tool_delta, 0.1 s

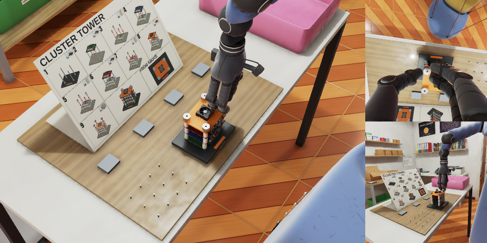R 111 944 823, -2 100 -3, -53 -4 -85, 15, tips 0 -19 176, 15 18 178, -15 18 179. Camera 1088, 0 78 62, 100 0 0

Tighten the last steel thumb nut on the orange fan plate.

R499500505500500496499t500500500i500500500m500500500
